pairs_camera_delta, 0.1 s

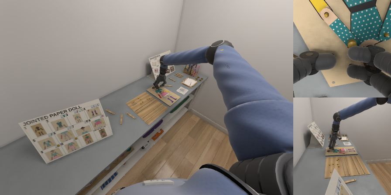R 149 -126 1157, -7 60 80, -92 27 -28, 15, tips 0 -20 159, 15 17 158, -15 18 160. Base. Camera 732, 0 -72 -69

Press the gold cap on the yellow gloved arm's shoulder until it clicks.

position x=+2 y=-5 z=-3 rotation rx=+0.4 ry=+0.1 rz=-0.2 grip=+2 thumb thumb_x=+0 thumb_y=+0 thumb_z=+0 index index_x=+0 index_y=+4 index_z=+6 middle middle_x=+0 middle_y=+0 middle_z=+0 | base forward=+0 left=+0 turn_left=+0.0
